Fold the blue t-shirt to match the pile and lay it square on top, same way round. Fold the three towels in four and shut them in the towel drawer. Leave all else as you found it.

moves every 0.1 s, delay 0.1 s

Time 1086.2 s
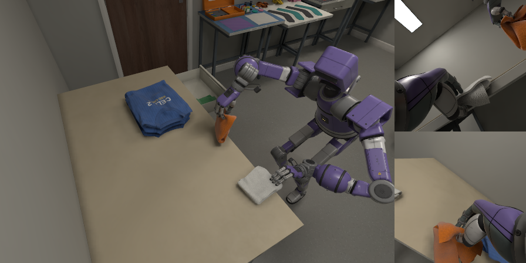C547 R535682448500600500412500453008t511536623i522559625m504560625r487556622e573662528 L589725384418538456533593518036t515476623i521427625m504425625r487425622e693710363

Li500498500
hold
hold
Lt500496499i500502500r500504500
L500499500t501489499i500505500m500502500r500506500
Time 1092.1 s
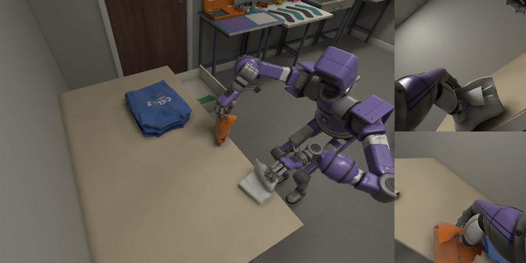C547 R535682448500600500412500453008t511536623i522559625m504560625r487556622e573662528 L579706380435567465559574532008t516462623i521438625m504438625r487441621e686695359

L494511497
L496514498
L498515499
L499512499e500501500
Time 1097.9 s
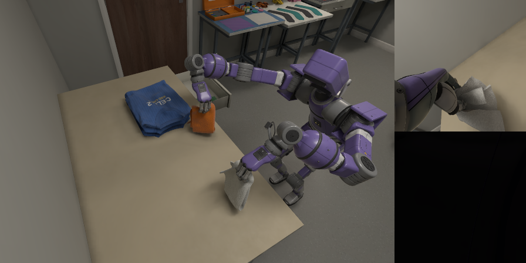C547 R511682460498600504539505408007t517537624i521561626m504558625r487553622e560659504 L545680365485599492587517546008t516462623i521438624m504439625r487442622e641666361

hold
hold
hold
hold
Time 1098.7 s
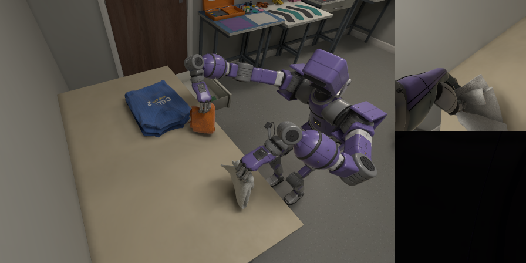C547 R510682460498600504539505408007t517537624i521561626m504558625r487553622e561659505 L545680365485599492587517546008t516462623i521438624m504439625r487442622e641666361

hold
hold
hold
hold
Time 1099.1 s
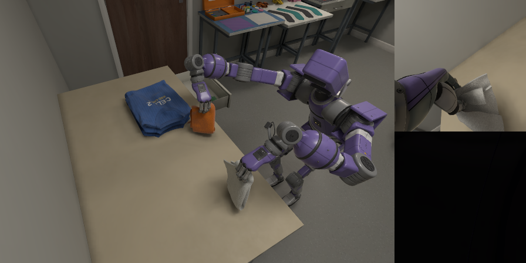C547 R510682460498600504539505408007t517537624i521561626m504558625r487553622e561659505 L545680365485599492587517546008t516462623i521438624m504439625r487442622e641666361

hold
hold
hold
hold
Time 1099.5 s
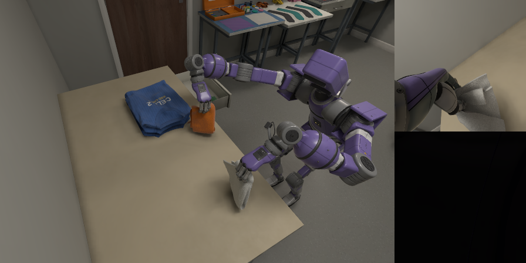C547 R510682460498600504539505408007t517537624i521561626m504558625r487553622e561659505 L545680365485599492587517546008t516462623i521438624m504439625r487442622e641666361

hold
hold
hold
hold
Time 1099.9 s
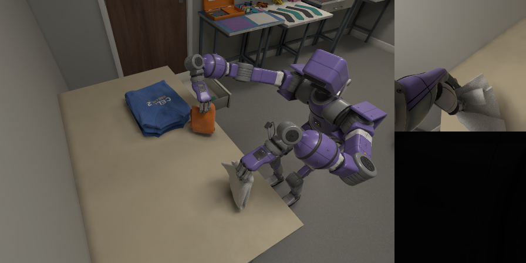C547 R510682460498600504539505408007t517537624i521561626m504558625r487553622e561659505 L545680365485599492587517546008t516462623i521438624m504439625r487442622e641666361

hold
hold
hold
hold
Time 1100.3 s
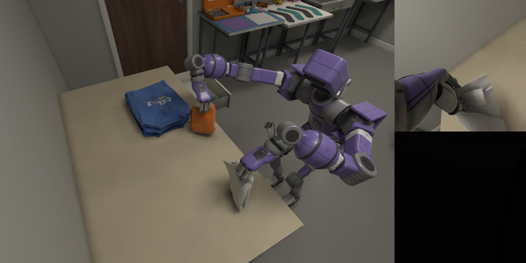C547 R510682460498600504539505408007t517537624i521561626m504558625r487553622e561659505 L545680365485599492587517546008t516462623i521438624m504439625r487442622e641666361

hold
hold
hold
hold
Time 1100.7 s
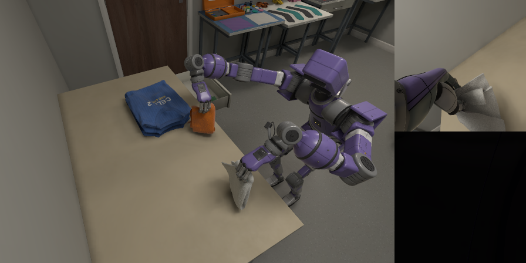C547 R510682460498600504539505408007t517537624i521561626m504558625r487553622e561659505 L545680365485599492587517546008t516462623i521438624m504439625r487442622e641666361

R502501498 L498501499
R504502495500501500500 L496502497
R506504492 L493504495
R508505489500502500500 L491505494500500499500
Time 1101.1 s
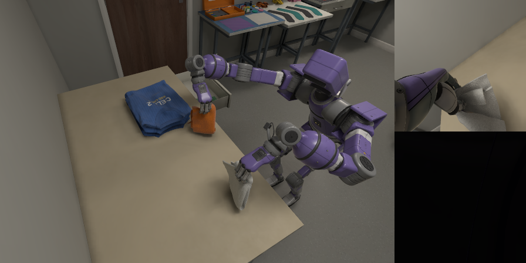C547 R511682459498600505538505408007t517537624i521561626m504558625r487553622e560660506 L544680365485599492587517546008t516462623i521438624m504439625r487442622e641666362

R510507485500503500500 L490507493501499499500
R512509483500503500500 L490508493501499499500
R513510483500503500500 L492510494
R513511483500503500500 L494511496500500499500
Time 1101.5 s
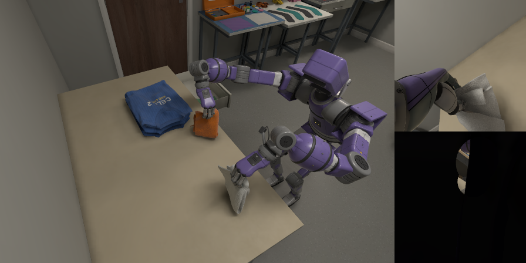C547 R516686453498600505535505406007t517537624i521561626m504558625r487553622e559665510 L540683362487599493587515547008t516462623i521438624m504439625r487442622e638667363

R512513483500503500500 L497512498
R511514484500503500500 L500513499499499501500
R510516485501502500500 L503515501
R509516485502501501500 L506516502499500502500
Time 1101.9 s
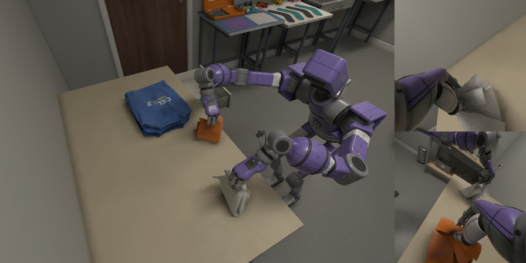C547 R521691446498600506531506405007t517537624i521561626m504558625r487553622e558670512 L539689361486599492587516547008t516462623i521438624m504439625r487442622e637669364

R509518485502501501500 L508517505499501503500
R509517486502501500500e500504499 L509518505499500503500
R509517486502502500500e500505498 L510518506499500503500
R509516485502502501500 L511517506498500503500
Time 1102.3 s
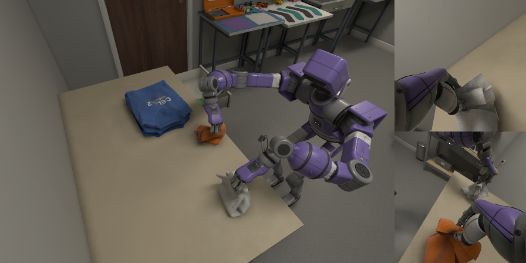C547 R524698440497600509529509405007t517537624i521560626m504558625r487553622e558673511 L542696363483598491586520547008t516462623i521438624m504439625r487442622e642674360

R510517484 L513517507498500503500
R509516485501501500500 L514518508498500503500e516508492
R508514486501502500500 L515516508498500503500
R509514486502502501500 L517516509498500504500
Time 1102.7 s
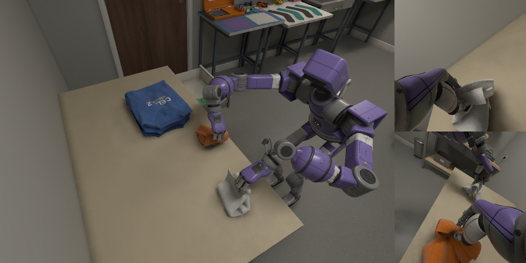C547 R528705434497599511527511404007t517537624i521560626m504558625r487553622e558676509 L547703365478597488585525546008t516462623i521438624m504438625r487442622e648678357

R509513485 L518515509499500504500
R508513486501501500500 L518514509499500503500
R507512487501501500500 L518514510499500502500
R507511487500501500500 L518513510499500502500
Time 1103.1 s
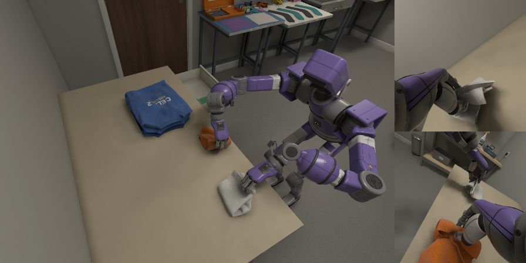C547 R531710428497599513525514404007t516537624i521560626m504558625r487553622e558679506 L555709369473595486584531545008t516461623i521438624m504438625r487442622e655682354

R507510488500501500500 L518512510499500502500
R507510488500501500500t501519493 L518511510
R505506491499501500500t501517494i499488496 L513508507499500501500
R503503494t500516494m501495498 L508503504e506498498
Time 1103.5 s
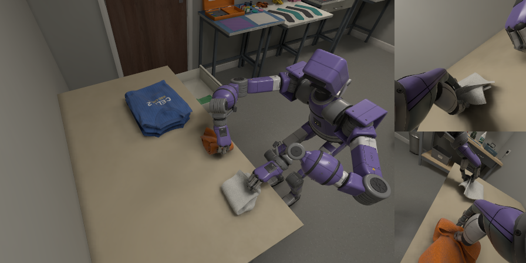C547 R534714423497599513524514404007t516537624i521561626m503558625r487553622e559681503 L562713373470594484583534545008t516461623i521438624m504438625r487442622e661686352

R501501497t500511496i500491497m501497498r500502500
R501500498498500500500t499502499i500496498m500500499r500506500 L501499501
Rt499494501i500502500m500505500r500509500 L501499501t500493498i500506499m500502499r500499500
R501499499498500499500t499496501i500500499m500502500 Lt499502500i500501500m500499499r500495500
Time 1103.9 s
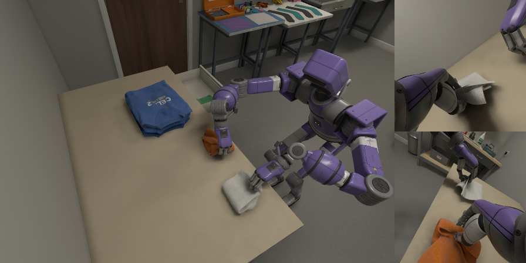C547 R535714422497599512523512403010t516535624i521562626m504560625r487557622e559682502 L563714374470594484583534545008t516461623i521438624m504438625r487442622e662685352

R501499498t499491500i500505499m500507500r500509500 L502498501t499511501i500496500m500495500r500491500
R501499498498500499500t499495500i500502500m500502500r500503500 L503498502t499508501i500498500m500498500r500495500
R501498498498500500500t499490500i500507500m500506500r500506500 L504498502t499513501i500492501m500493501r500492500
R501496498498500500500t500494500i500502500m500502500r500502500 L504498502t500505501i500497501m500497501r500497500
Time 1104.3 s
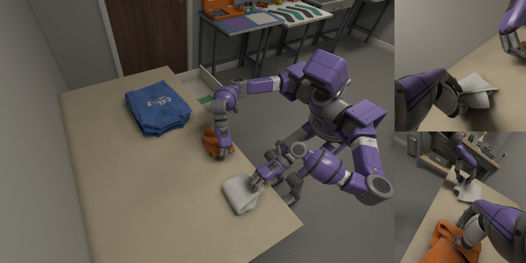C547 R535714421498599510523510403022t515528624i521565625m504566625r487565622e559682503 L564713374470594484583534545020t515470624i521435625m504435625r487435622e662685352

R501495498t500489499i500507500m500507500r500507500 L504497502t500507500i500493500m500493500r500493500
R501495499498501499500t500495500i500502500m500502500r500503500 L504495502t500501500i500499500m500499500r500498500
R501492500498504499500t500496500i500505500m500506500r500506500e499494506 L502492501501500498500t500504500i500495500m500495500r500495500
R500488502498509500500t501500500 L501489499502500496500t500501500i500498500m500498500r500498500
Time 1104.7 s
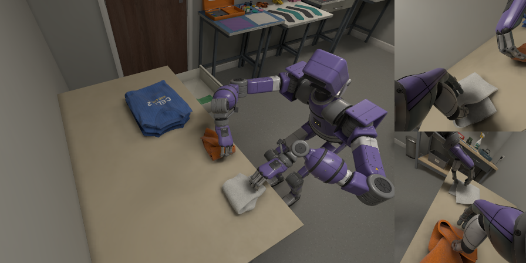C547 R536712420498600507523508403037t514519624i521571625m504571625r487571622e559682503 L566712375470594484583534545034t515478624i521429625m504429625r487428622e663685352

R500483504497511500500i500503500r500504500 L500484498503500495500t500503500i500496500m500496500r500497500
R501480506497512500500i500502500m500502500 L501480498503500495500i500499500m500499500
R501477507498511500500t500499500 L500478497503500495500t500503500i500498500m500498500r500498500
R501476508498511500500i500501500r500501500 L501477497502500495500
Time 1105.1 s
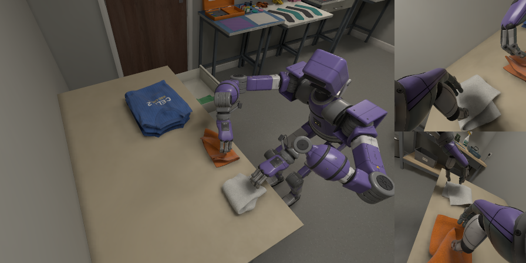C547 R536706422499600504509504400041t515519624i521575625m504575626r487576622e558679508 L566706374476596487585528546040t515480625i521426626m504425626r487425622e662681352

R501478508498509500500 L501477496502500496500
R500478508498508500500 L501477496502500496500
R500480507499506500500 L501481497502500497500e497488501
R500484506499506500500i500501500 L500484498501500498500i500499500e498488501
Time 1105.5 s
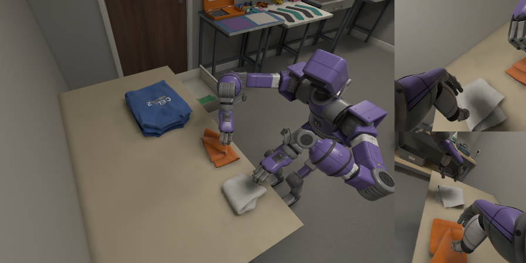C547 R536695425499600501494501400043t515518624i521575625m504576626r487576622e558675513 L567695373482598491586520547042t515482624i521425626m504424626r487424622e660676352

R500488505499504500500 L501488498500500498500
R500491503500503500500 L501491499
L500495499501500499500
hold
